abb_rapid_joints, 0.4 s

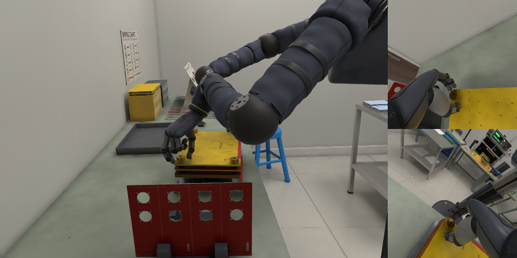R joints 74 4 -99 68 100 -105 -143, 441 -27 112, 0 -1 -100, -87 -50 0, 36, tips 15 21 125, 24 72 125, 6 73 125, -10 40 66, -21 39 60. L joints 32 47 -52 115 17 -102 97, 484 287 111, 0 -1 -100, -64 -76 1, 36, tips 15 -21 124, 24 -72 125, 6 -73 125, -10 -40 66, -21 -39 59. Torso joints 765. Base. Camera 17 994 448, 49 -82 -29, -87 -49 -5
T_ROB_R: MoveAbsJ [73.9,3.9,-98.7,67.9,100.0,-105.2,-142.9], vmax, fine, tool0;
T_ROB_R: g_MoveTo 36.2;
T_ROB_R: Set_thumb [14.6,21.2,124.5];
T_ROB_R: Set_index [24.0,72.2,125.2];
T_ROB_R: Set_middle [6.4,72.7,125.4];
T_ROB_R: Set_ring [-9.8,40.2,66.0];
T_ROB_R: Set_little [-21.2,39.4,59.8];
T_ROB_L: MoveAbsJ [32.2,47.0,-52.3,114.6,17.0,-101.8,97.3], vmax, fine, tool0;
T_ROB_L: g_MoveTo 36.0;
T_ROB_L: Set_thumb [15.3,-21.1,124.3];
T_ROB_L: Set_index [23.6,-71.7,125.0];
T_ROB_L: Set_middle [6.3,-72.5,125.1];
T_ROB_L: Set_ring [-10.0,-39.8,65.7];
T_ROB_L: Set_little [-21.4,-39.0,59.4];
Set_torso [764.8];
Set_base [0.0,0.0,0.0];

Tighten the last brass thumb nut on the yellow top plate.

T_ROB_R: g_MoveTo 21.5;
T_ROB_R: Set_thumb [14.7,29.8,124.6];
T_ROB_R: Set_index [24.0,64.4,125.2];
T_ROB_R: Set_middle [6.3,64.5,125.4];
T_ROB_R: Set_ring [-9.9,40.2,65.6];
T_ROB_R: Set_little [-21.8,39.4,59.0];
T_ROB_L: g_MoveTo 23.6;
T_ROB_L: Set_thumb [15.4,-28.0,124.3];
T_ROB_L: Set_index [23.6,-65.3,125.0];
T_ROB_L: Set_middle [6.3,-64.4,125.1];
T_ROB_L: Set_ring [-10.0,-39.8,65.2];
T_ROB_L: Set_little [-20.7,-39.1,59.0];
